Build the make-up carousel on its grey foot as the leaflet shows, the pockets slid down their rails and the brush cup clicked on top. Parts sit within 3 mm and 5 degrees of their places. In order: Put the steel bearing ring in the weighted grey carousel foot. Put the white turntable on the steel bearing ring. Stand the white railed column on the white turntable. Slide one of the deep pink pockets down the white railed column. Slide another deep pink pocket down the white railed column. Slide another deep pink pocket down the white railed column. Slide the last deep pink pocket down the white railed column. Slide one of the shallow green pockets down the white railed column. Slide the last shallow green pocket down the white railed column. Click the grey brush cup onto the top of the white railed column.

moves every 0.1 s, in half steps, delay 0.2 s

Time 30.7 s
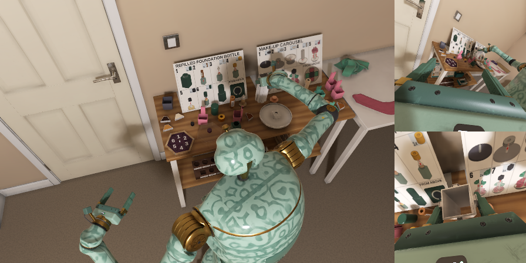C553 R578782546481568571597500526064e632747452 L407768374537506593589469466110e436791278

R552480411500504500500e532372421
R556492407500504500500e526396413
R557500409497506499500
R545508426
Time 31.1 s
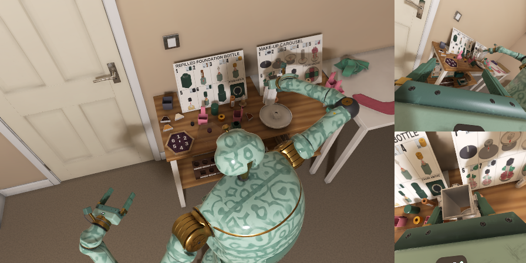C553 R587778530483567572597500523064e639721436 L407768374537506593589469466110e436791278

R529522452498502501500
R514524475500502500500
R506514490
hold
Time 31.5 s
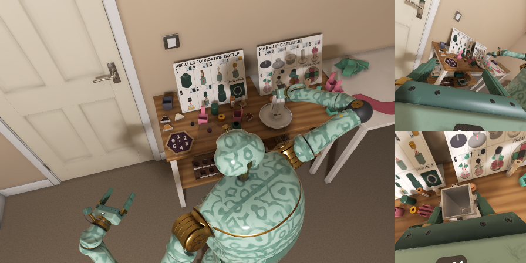C553 R593782519485568572598501520064e642715427 L407768374537506593589469466110e436791278

hold
hold
R501504502
R504508503498498501500
R503510501
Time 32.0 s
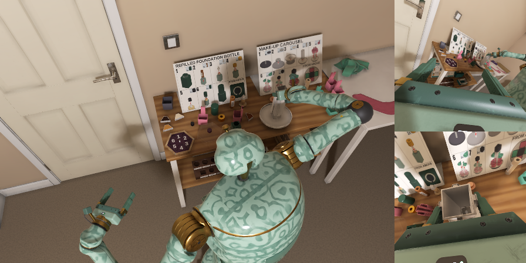C553 R594782519485568572598500520064e642716427 L407768374537506593589469466110e436791278

R502508499
R499508498
R500510500
R500514500
